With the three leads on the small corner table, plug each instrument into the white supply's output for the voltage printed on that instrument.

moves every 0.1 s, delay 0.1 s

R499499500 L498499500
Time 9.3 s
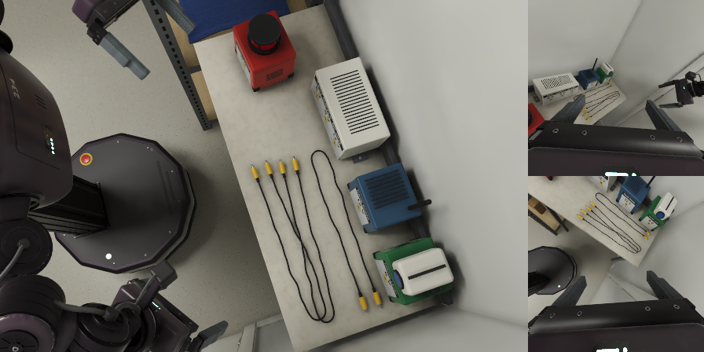C579 R473684232538592509579472446110e379640194 L465658326568542440454461420110e399669427

hold
R500501500501499500500
R502502500503499500500 L499500501
R505504500506498500500
R509507500508496500500e511515487
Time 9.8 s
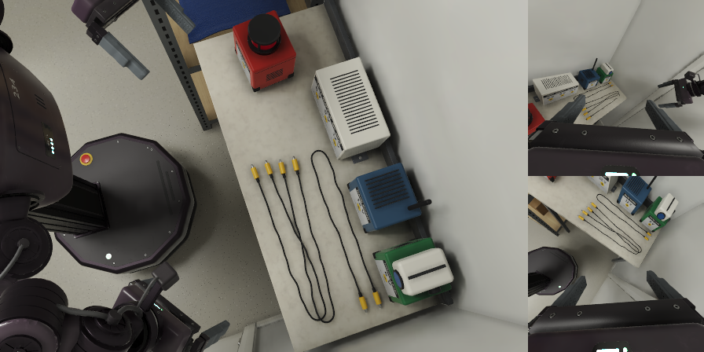C579 R473685232538592512580474446110e380641193 L465658326568542440454461420110e399669427

R512510500509495500500e516520484
R514513501510495500500e518523483
R516516504512494500500e520527483 L499499500
R518520507512493501500e524528484
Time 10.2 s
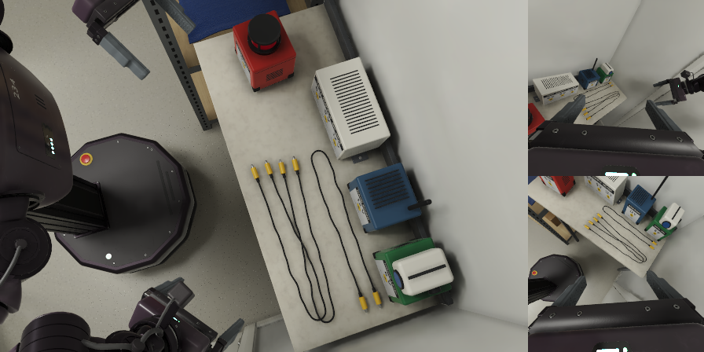C579 R479690232536589527584482449110e386649186 L465658326568542440454461420110e399669427

R519525510512492501500e529531486
R521529515512491501500e532533488
R521533521512489502500e536533491
R520536526510488502500e540534495
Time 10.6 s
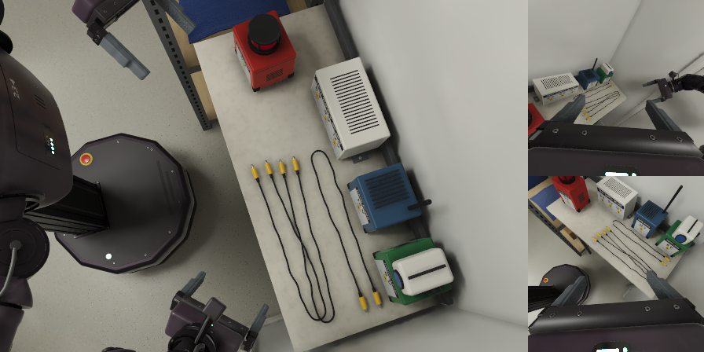C579 R488701237530582548590493457110e398663180 L465658326568542440454461420110e399669427

R519538532509488501500e542533501
R517539538507487502500e544529504
R513541542505486502500e546526510
R509542545503485501500e544525514
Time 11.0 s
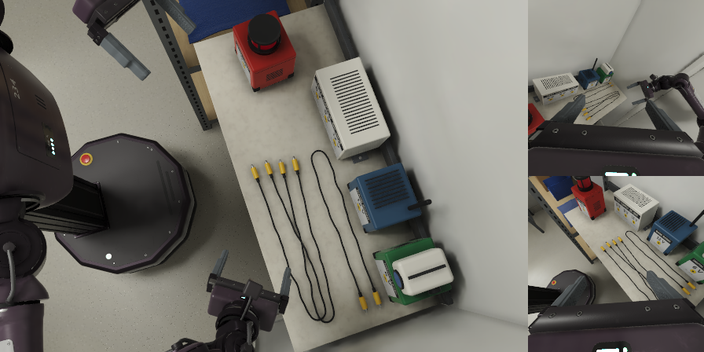C579 R497718250516575564597501475110e416677180 L465658326568542440454461420110e399669427

R506540545501485500500e543520517
R503539544499485500500e543515521
R500536541498485499500e539511523
R497533537497485499500e536509525
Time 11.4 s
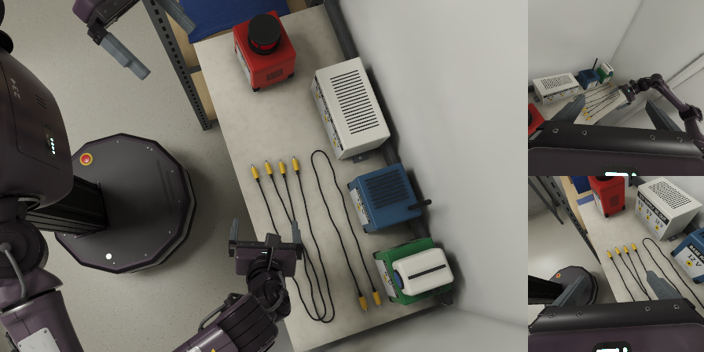C579 R501737270498574567600503499110e436686187 L465658326568542440454461420110e399668427

R495531533496486498500e534506525
R495528528495488498500e527501524
R495524523495489498500e524500523
R496520518495490497500e520500521
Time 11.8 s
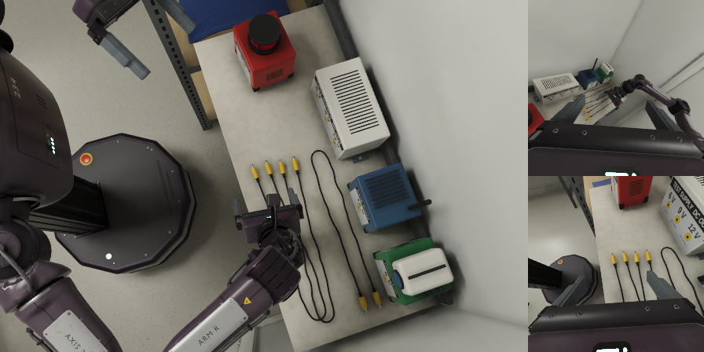C579 R500752285485578561598502521110e450688198 L465658326568542440454461420110e399668427

R496516513496492497500e517500517
R497511509497494498500e513500514
R497507506498496499500e507499510
R498503503499498499500
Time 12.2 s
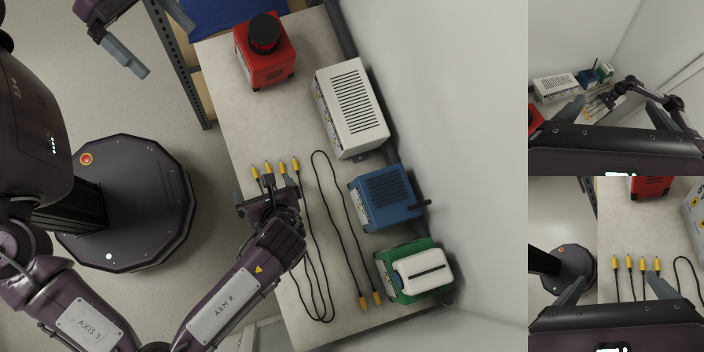C579 R499759292480582554594500534110e456688205 L465658326568542440454461420110e399668427

hold
hold
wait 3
R498498500
hold
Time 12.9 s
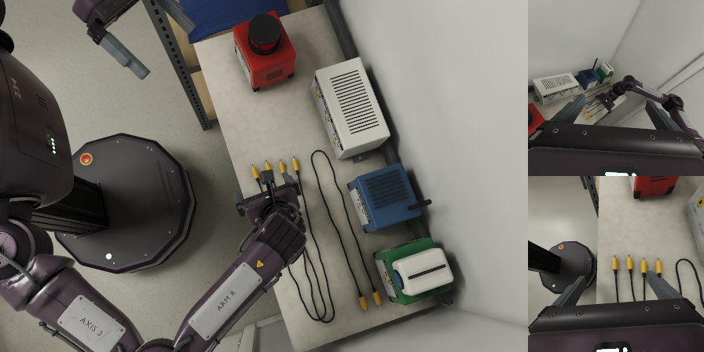C579 R498760292480582553594500535110e457688206 L465658326568542440454461420110e399668427

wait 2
R499499501500500500460
R499499501500500500460
R499499500500500500460
hold
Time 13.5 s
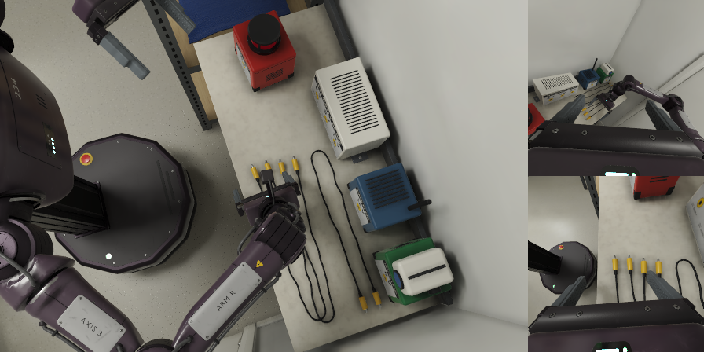C579 R498760292480582553594500535110e457688206 L465658326568542440454461420110e399668427

hold
R499500500500500500460
R499500500500500500460
R498499501500500500460
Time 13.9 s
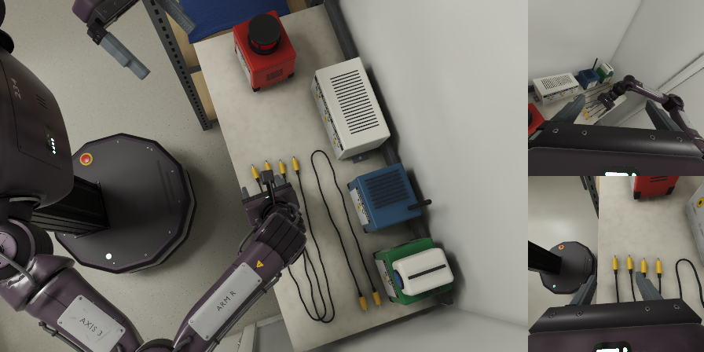C579 R498760292480582553594500535070e457688206 L465658326568542440454461420110e399668427

R498499501500500500460
R499499500500500500467
hold
hold
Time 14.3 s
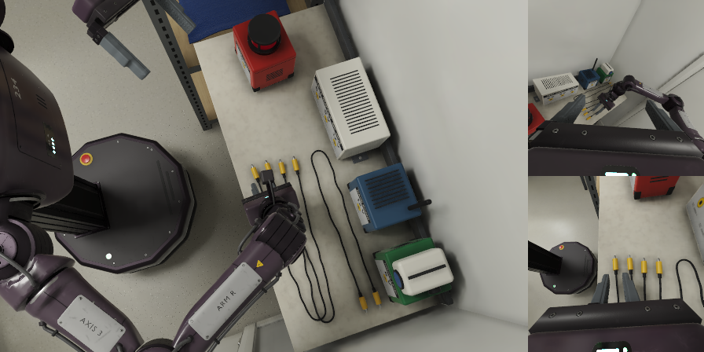C579 R498760292480582553594500535019e457688206 L465658326568542440454461420110e399668427

R498501503
R495503510
R492506515
R492508517
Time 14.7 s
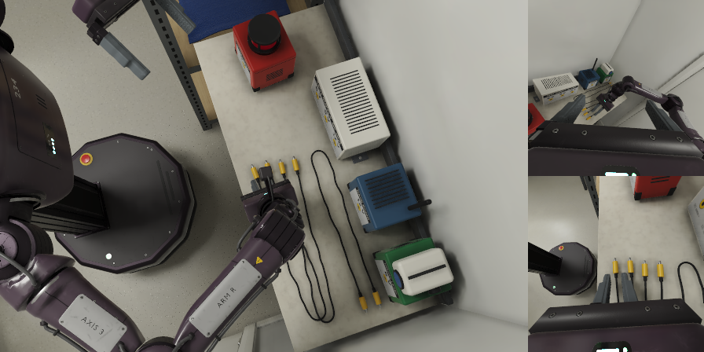C579 R497761295480582553594500535019e458688207 L465658326568542440454461420110e399668427

R492509516
R494510512
R496512507
R498513503
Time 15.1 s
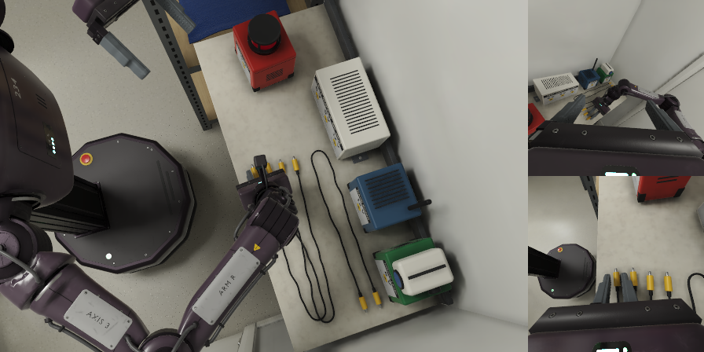C579 R495766301480582553593500535019e460691209 L465658326568542440454461420110e399668427

R498512500
R499506500
hold
hold
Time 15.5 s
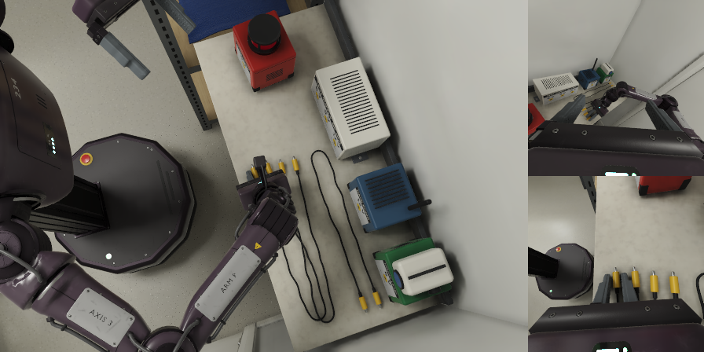C579 R494770302480582553594500535019e460693210 L465658326568542440454461420110e399668427

R499499500500500499481
hold
hold
hold
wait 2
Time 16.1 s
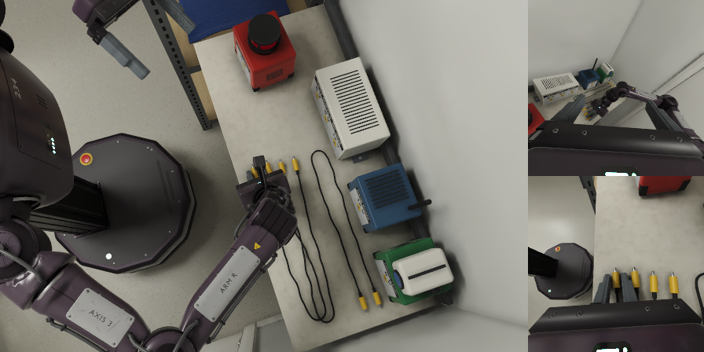C579 R494770302480582553594500535019e460693210 L465658326568542440454461420110e399668427

hold
hold
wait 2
R499488500500502501500
R499477501500504501500
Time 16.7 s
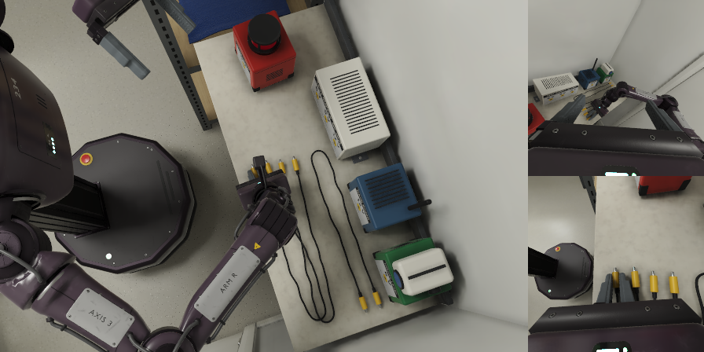C579 R494770302480582553594500535012e460693210 L465658326568542440454461420110e399668427

R497476506501508502500
R495481511502513504500
R493488518502516505500
R491493523502517505500
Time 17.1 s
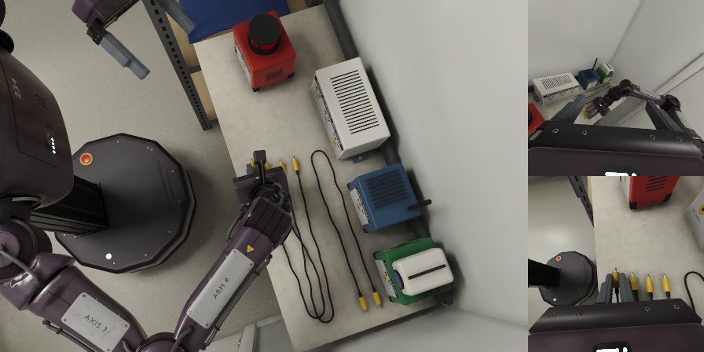C579 R494761304484581556597503523012e458691207 L465658326568542440454461420110e399668427

R489496526502517505500
R489497527503517504500
R489497526503517504500
R489497526502517505500
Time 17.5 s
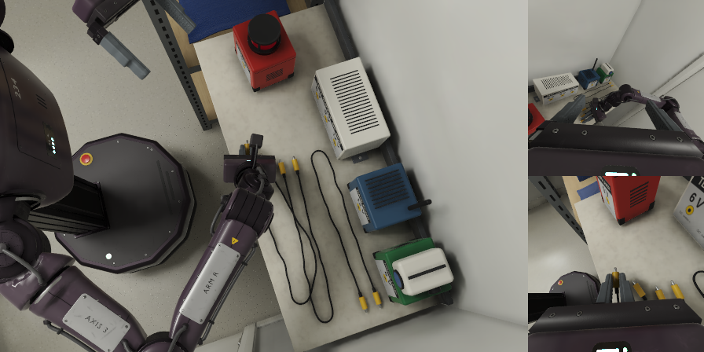C579 R490759315494578562599510497012e458694207 L465658326568542440454461420110e399668427

R489498527502516505500e507505511
R489498527502516504500
R489498527502517504500
R489499526502517505500
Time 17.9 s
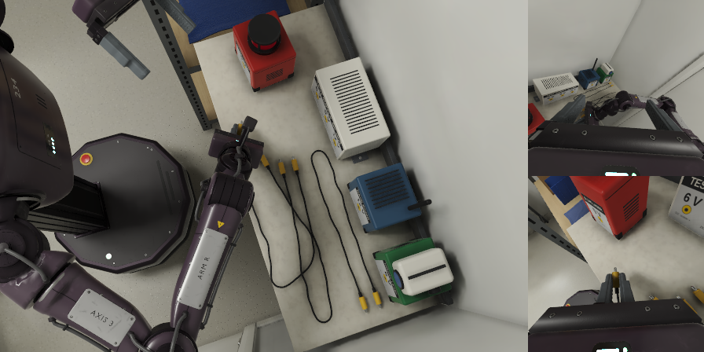C579 R485758327504576565595518473012e460697211 L465658326568542440454461420110e399669427

R489499526502517505500
R489499527502517504500
R489499527502517504500
R490499526502517504500
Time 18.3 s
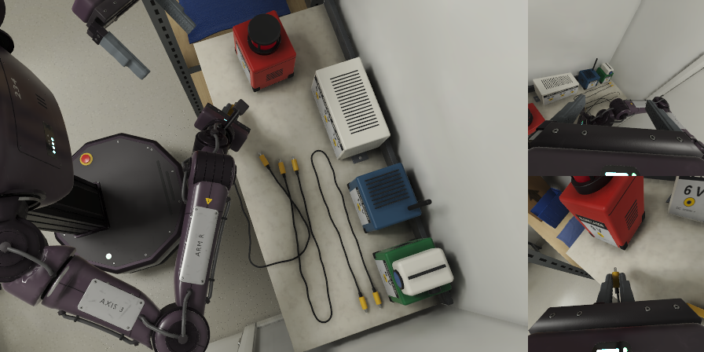C579 R481758339516575564582526450012e464702220 L465658326568542440454461420110e399668427

R490500525502516504500
R490500525502516505500
R492500524502517505500
R493500524502517504500
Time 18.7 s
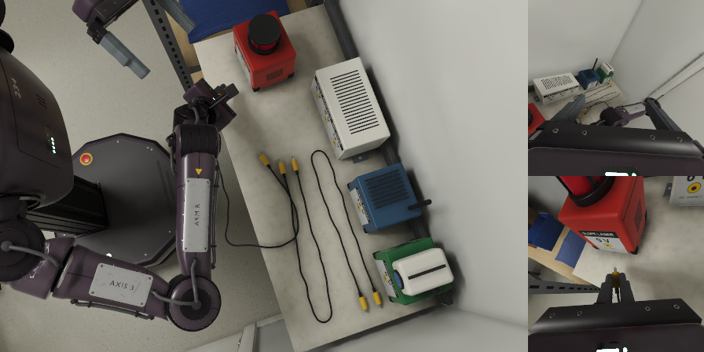C579 R477758351526575561565533432012e467707233 L465658326568542440454461420110e399668427

R494501523502516504500
R498502520502515504500
R505505514502512503500
R510506507501508502500
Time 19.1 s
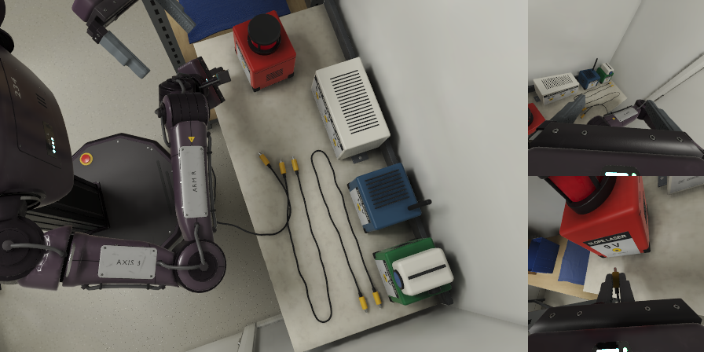C579 R475759361536575555544539419012e468711248 L465658327568542440454461420110e399668427

R507503502501504501500
hold
hold
hold
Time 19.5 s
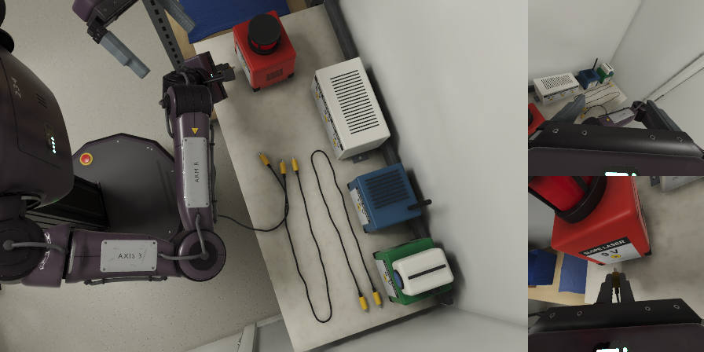C579 R478761364539575553536541416012e468712251 L465658326568542440454461420110e399668427

R500499499
hold
hold
hold
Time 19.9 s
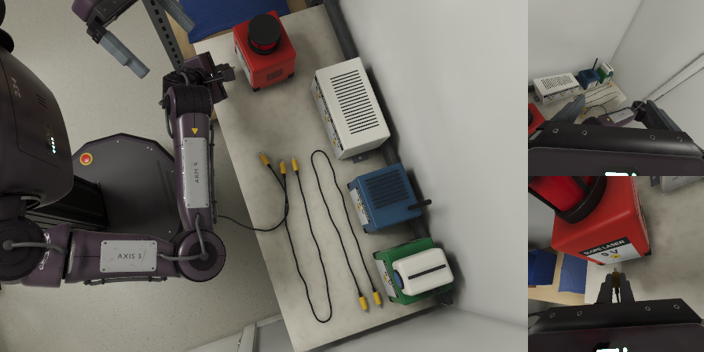C579 R478761364539575554537541416012e468712251 L465658327568542440454461420110e399669427

hold
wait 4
R500499499
R504499500
R509499501
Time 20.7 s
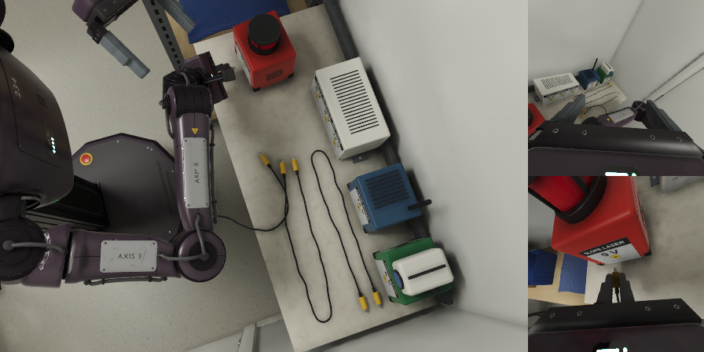C579 R478761364539575554537541416012e468712251 L465658327568542440454461420110e399669427

R510499502
R509499503
R509499503
R509498503500501500500
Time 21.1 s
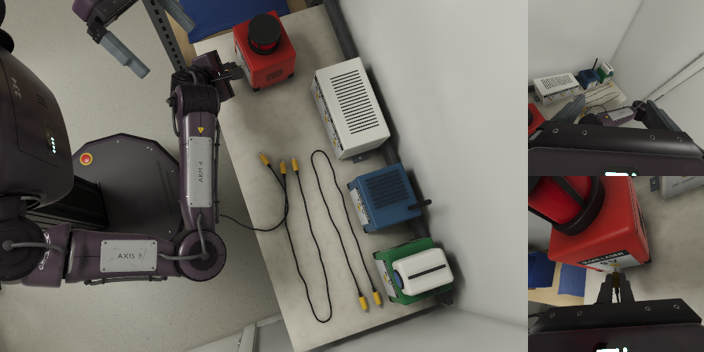C579 R483761365538575553536541416012e468711252 L465658326568542440454461420110e399669427

R512498503500502499500
R515498504501502498500
R514498503
hold
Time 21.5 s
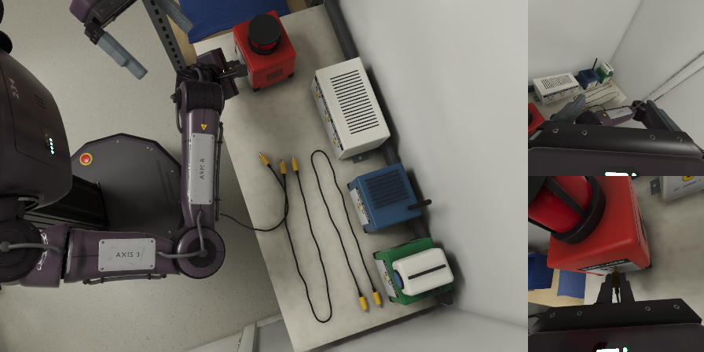C579 R485761366538576553536540416012e468711253 L464658326568542440454461420110e399669427

hold
hold
hold
R503498500501501499500
R498499499501500499500
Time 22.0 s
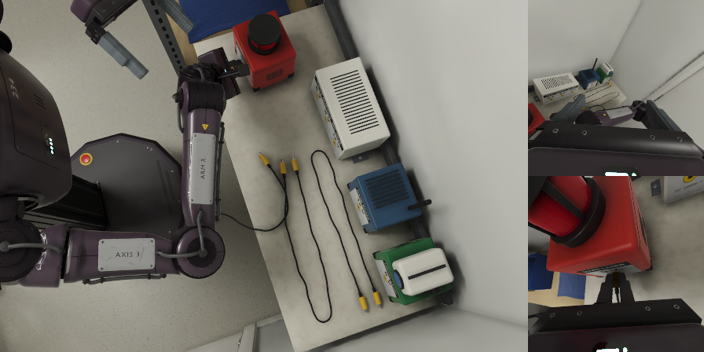C579 R485761366538576553536541416012e468711253 L465658326568542440454461420110e399669427

R497499498
hold
R498499498500500500500
hold
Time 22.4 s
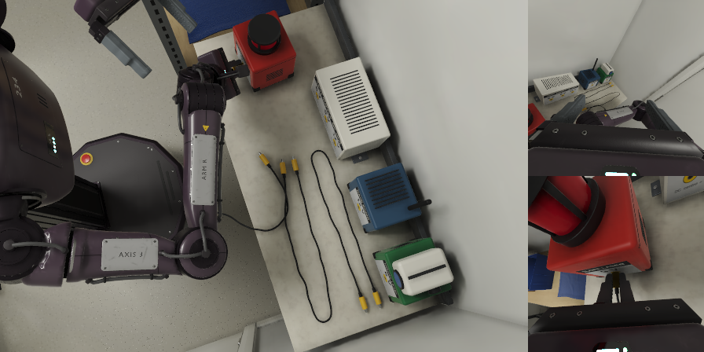C579 R485761366539575554537541416012e468711252 L465658327568542440454461421110e399669427

hold
hold
R497499498500500500510
R497499498500500500508
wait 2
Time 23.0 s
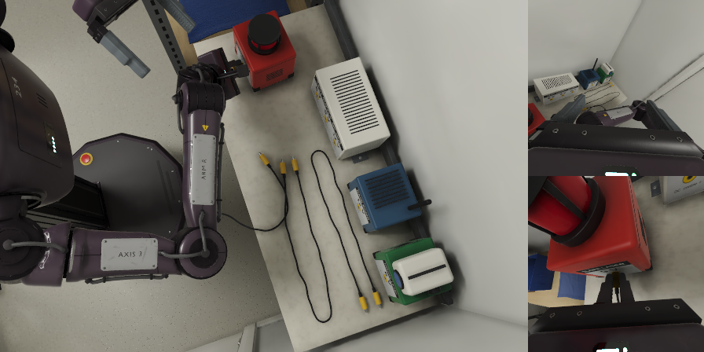C579 R485761366539575553536541416012e468711252 L465658327568542440454461420110e399668427

hold
R499499499
R497495496500499500505
R493486490500498500500
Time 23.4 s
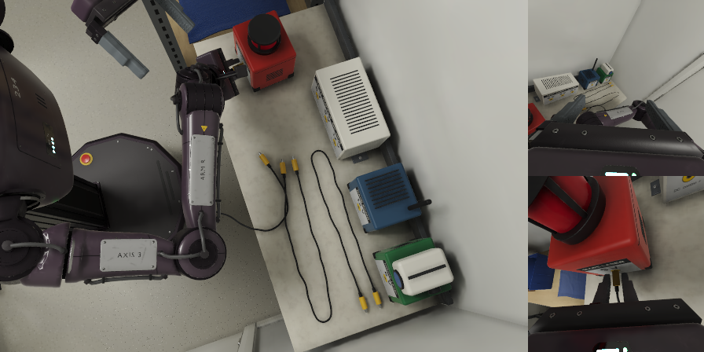C579 R485761366539575553536541416020e468711252 L465658326568542440454461420110e399668427

R491482485499494498500
R493483482499488496500
R498487479499485496500
R503492477499483496500
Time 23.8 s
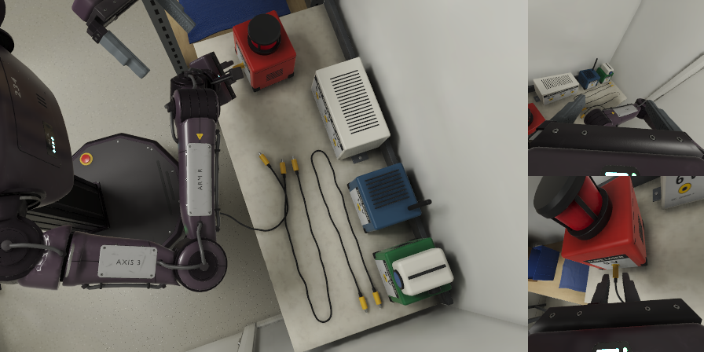C579 R482755360535575557546539420025e469708246 L465658327568542440454461421110e399669427

R507496476499482495500
R509498475499483495500
R508499475499483495500
R509500475498482495500
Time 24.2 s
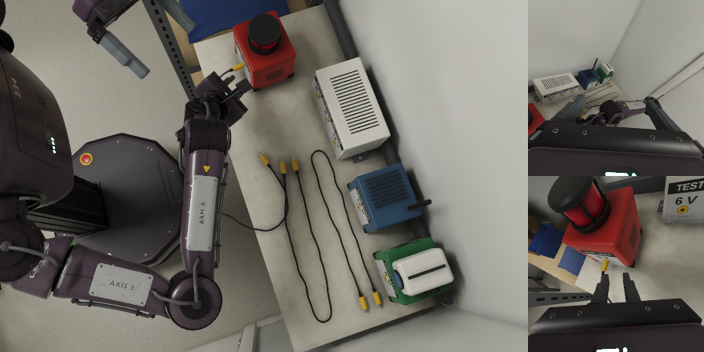C579 R485753350525573563568533434025e467704231 L465658326568542440454461421110e399669427

R509500474498482495500
R510500474499483495500
R510500474499483495500
R510500474499483495500
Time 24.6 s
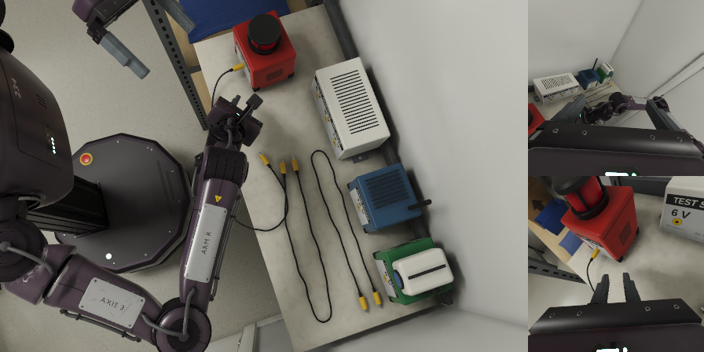C579 R489753338513573567585526455025e463701219 L465658326568542440454461420110e399669427

R510500474499483495500
R510501474498483495500e497488491
R510501474498483495500
R510501474499483495500
